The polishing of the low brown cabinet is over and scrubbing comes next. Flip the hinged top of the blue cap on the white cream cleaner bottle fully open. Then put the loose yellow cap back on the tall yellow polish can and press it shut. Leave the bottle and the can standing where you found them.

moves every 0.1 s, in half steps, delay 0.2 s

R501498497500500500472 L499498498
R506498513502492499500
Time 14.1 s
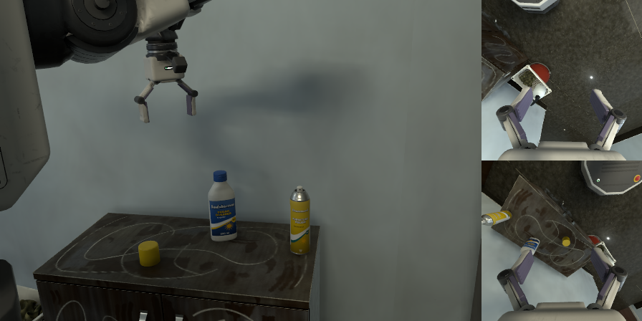C517 R460546478500600500415500447096e526466442 L287554424500600500415500448096e312437383

R514500537505482498500
R522510558507472497500
R526526567510466498500
R526538567510462498500 L500500496
R526546567512462497500
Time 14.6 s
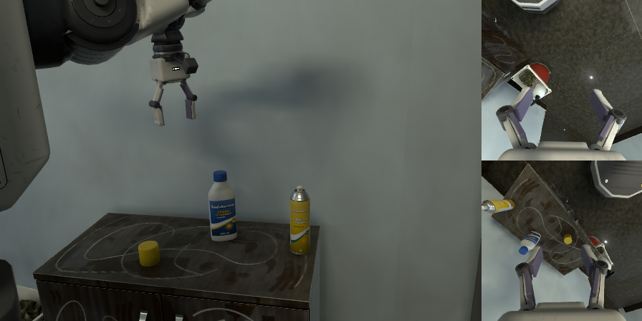C517 R463547487501600503423503436068e523463443 L287554425500600500415500448096e312437383

R523548566513462494500
R523550566513462494500
R521552567512460497500
R522554565512460497500
R522554565512462497500
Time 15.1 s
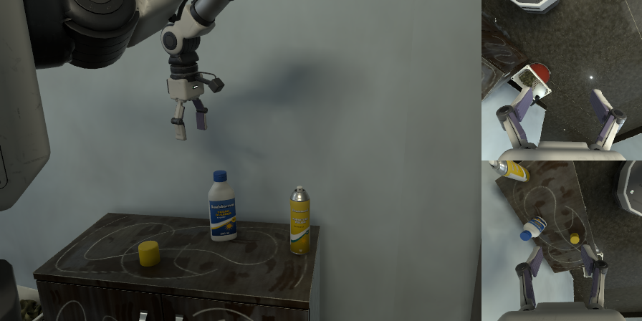C517 R469560504502599511448511415068e516462450 L287554424500600500415500448096e312437383

R522554565512462497500
R522552565512462497500
R522554565514462496500 L499500498
R523554566514462496500
R522554565512462497500
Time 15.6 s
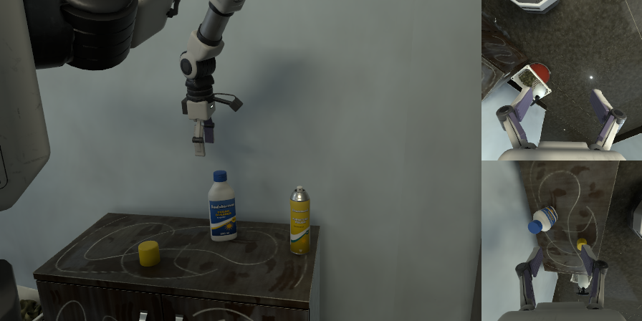C517 R475574521499598519479518404068e504464460 L287554424500600500415500448096e312437383

R522554565512462497500
R522554565512462497500
R519546557512466497500
R514536546510474498500
R508520527508484499500
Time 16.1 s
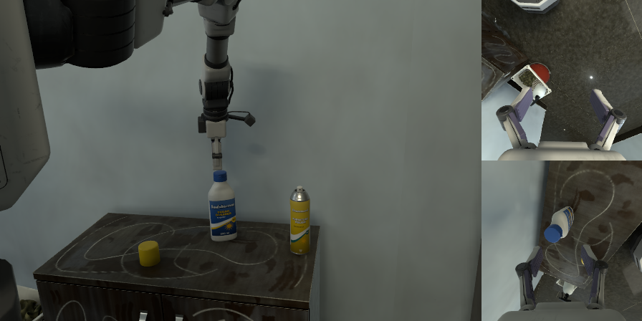C517 R481589537494596526511526404068e491475470 L287554424500600500415500448096e312437383

R502506510
hold
hold
hold
hold
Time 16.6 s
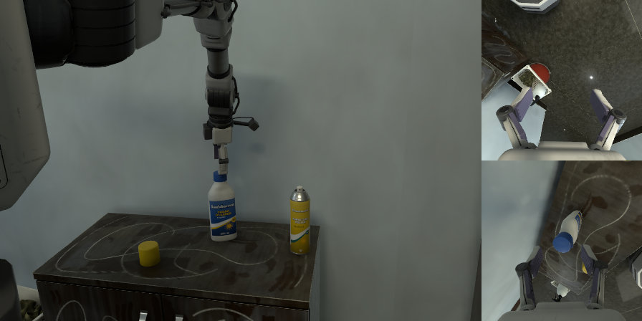C517 R482593543492595529521530407068e486483473 L287554424500600500415500448096e312437383

hold
R499496494
R499494494
R499492494500498500500
hold
R500496496
hold
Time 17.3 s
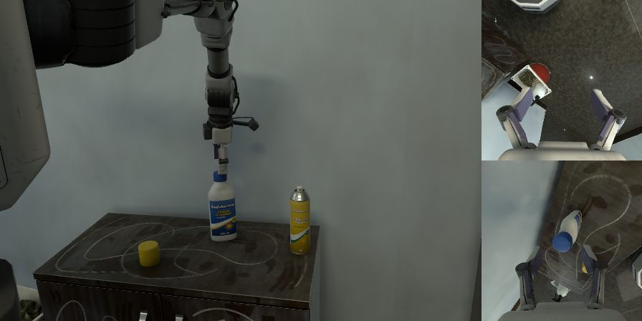C517 R482593542492595529521530407068e486482473 L287554424500600500415500448096e312437383

hold
R498510501502506499500
R495528504501510497500
R494536507501508497500
R495534509
R498522505
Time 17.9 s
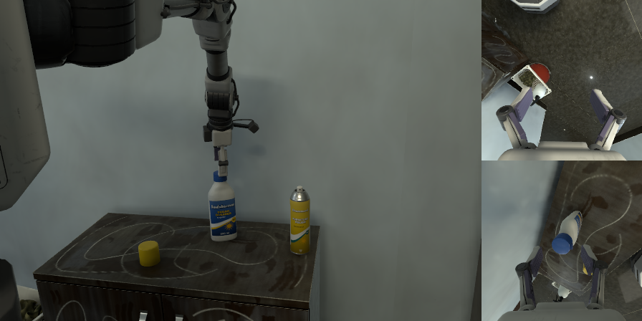C517 R482595543493595530518530406068e484484474 L287554424500600500415500448096e312437383

hold
hold
hold
R498496496500502500500
R498496496500502500460
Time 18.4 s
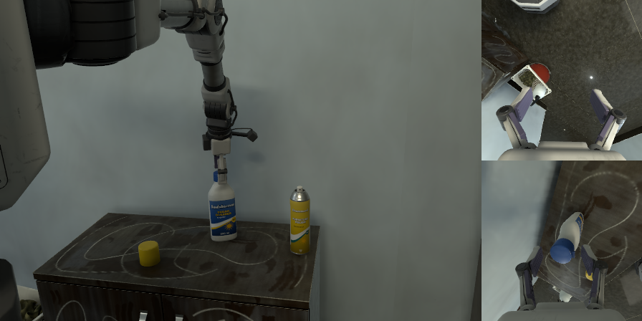C517 R481601545494595530517530406068e480490476 L287554424500600500415500448096e312437383

R498496496500500500460
R501496497500500500460
R501496497
hold
R498496496502500499460
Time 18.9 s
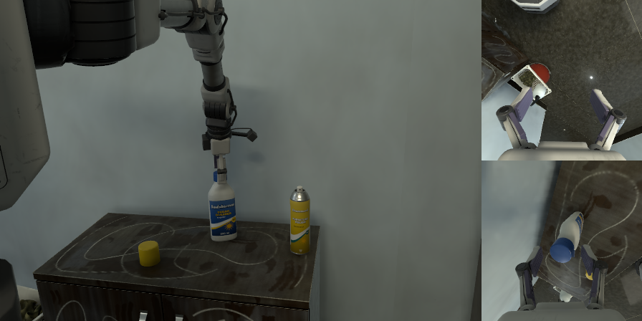C517 R481601545494595530517530406068e480490476 L287554424500600500415500448096e312437383

R498496496500500500490
R500498496497500499490
R501498497493500499490
R500496496485500496500
R499496498478500495500
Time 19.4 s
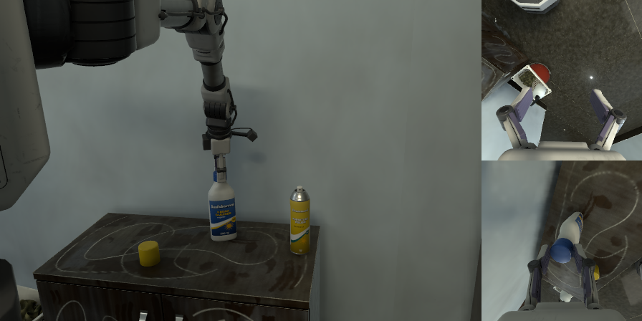C517 R481601545495595530516530406043e480490476 L287554424500600500415500448096e312437383

R500494500473500494500
R500494500473500494500
R500494500474500492500
R500494500475500494500
R497496499482500495500
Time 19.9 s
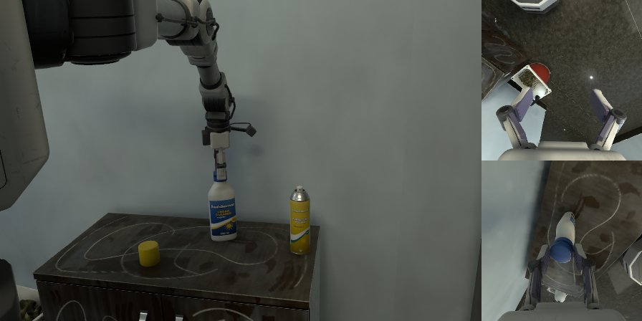C517 R481600545497599512517512402043e474497477 L287554424500600500415500448096e312437383

hold
R498498495
hold
hold
R500498496500500500520
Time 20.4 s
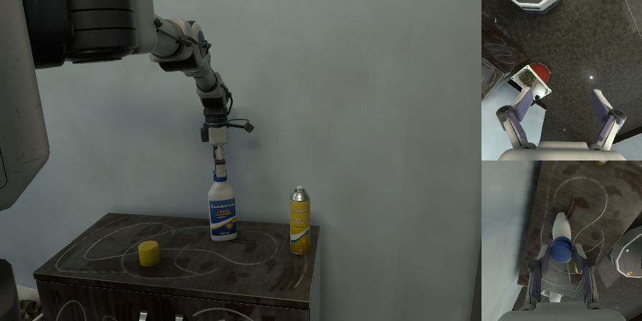C517 R481599546501600500517500401042e470508477 L287554424500600500415500448096e312437383

hold
hold
hold
R499494494504500500500
R500492496514498502500
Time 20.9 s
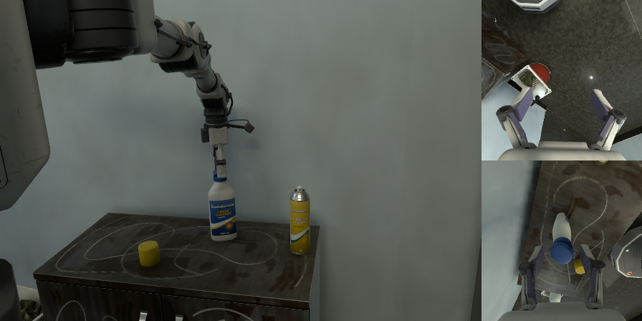C517 R481600546501600500517499401063e470508477 L287554425500600500415500448096e312437383

R500490496524498505500
R500488496531498506500
R499488494534500507500
R499486494536500508500
R498486495536500506500
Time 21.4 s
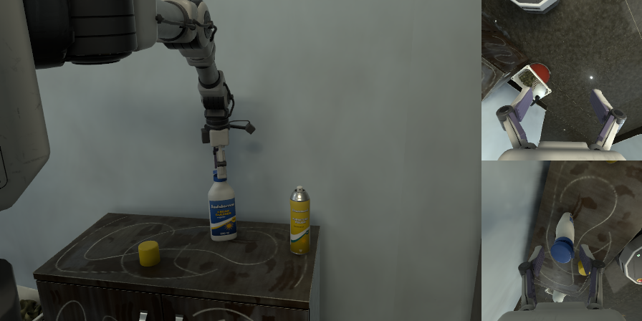C517 R481599546499599510518511402063e474495477 L287554424500600500415500448096e312437383

R498486496535500504500
R498488496534500502500
R500488496533502501500
R498484496529502500500
R497478499521500502500
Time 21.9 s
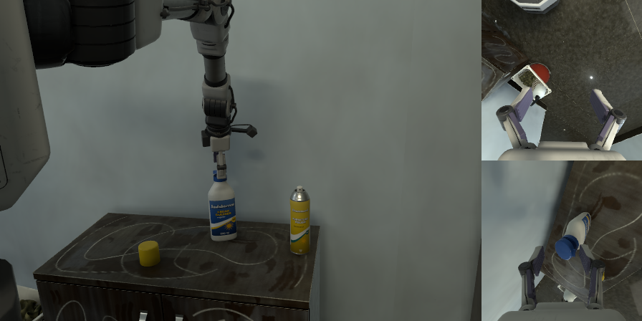C517 R481597545494590542517543411063e484485474 L287554424500600500415500448096e312437383

R494470507511498504500
R494464516
R495462522
R491466528502500499500
R490472535503502497500
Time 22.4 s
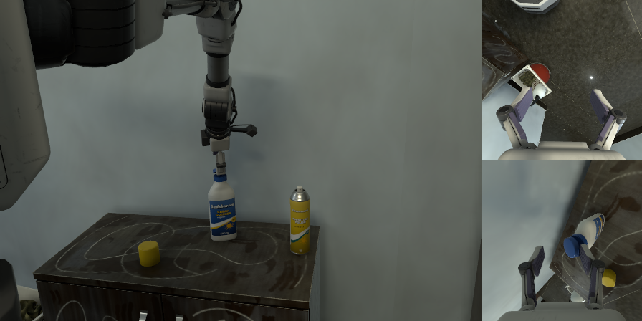C517 R481592548493583555516556418063e488482472 L287554424500600500415500448096e312437383

R489484538502504495500
R491496539501506493500
R490510537497504493500
R492518532492502497500
R495520522493498503500
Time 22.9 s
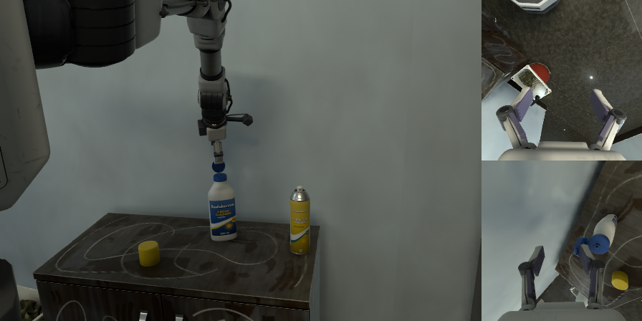C517 R479588557496583556516556419063e481483475 L287554424500600500415500448096e312437383

R495514513495496509500
R496504506499496507500
R498490496502496504500
R502472484505496502500
R505454476507496506500
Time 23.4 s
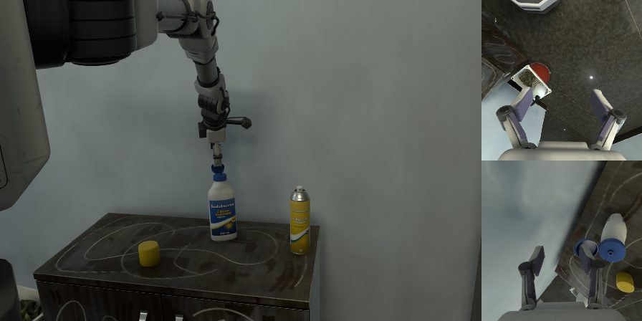C517 R478592563494586551516551416063e475492477 L287554424500600500415500448096e312437383

R505448478507498506500
R502454486504498505500
R499472494502498504500
hold
hold
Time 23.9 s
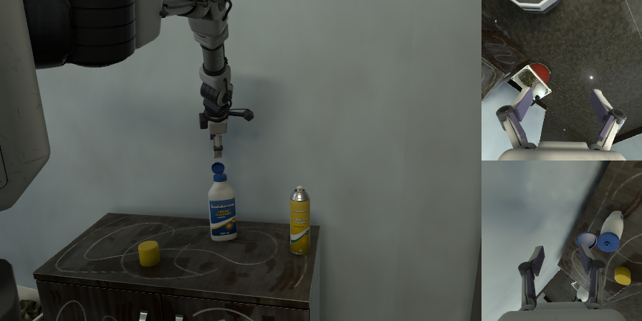C517 R478583560490583555516556419063e483482474 L287554424500600500415500448096e312437383

hold
R466494493500510504522
R431492492500518511500
R400488497502524514500
R389486501503526516500
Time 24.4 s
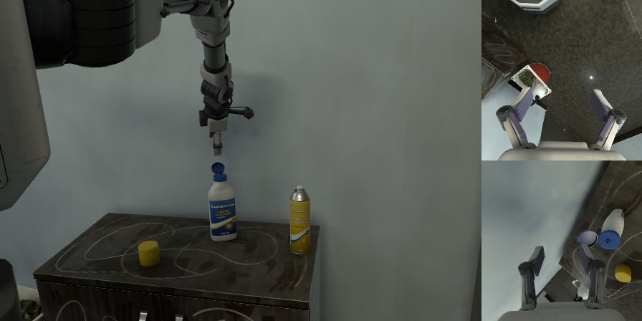C517 R476582560489583555514556418065e483481474 L287554424500600500415500448096e312437383

R385488503505528520500
R392494498505528522500
R405508483504528524500
R423524471503528527500
R441540456500528529500
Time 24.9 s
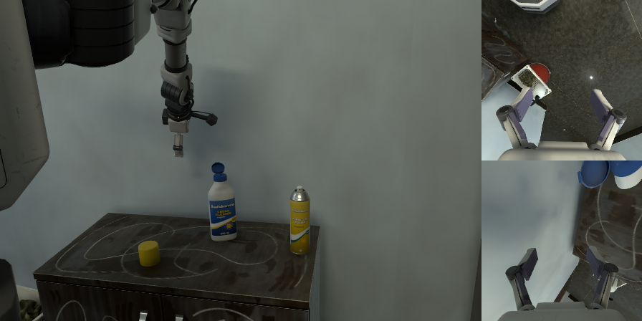C517 R453581560490580559490558419085e465477477 L287554424500600500415500448096e312437383

R457550447494528527500
R472562438490528526500
R483570433490528526500
R493576426487528525500
R497578425486528524500
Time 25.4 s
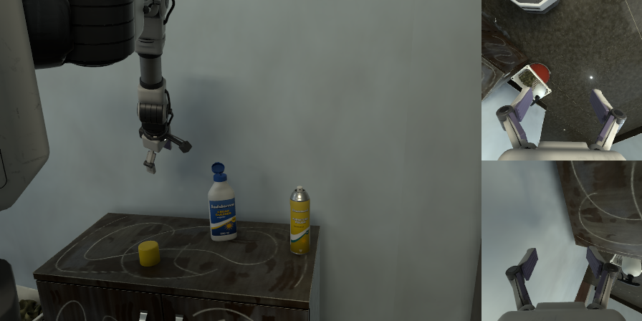C517 R436592550488578561455550426085e454481478 L287554424500600500415500448096e312437383

R499578424485528524500
R499580424485528526500
R496580423485528526500
R494580422485528526500
R492578423485526524500
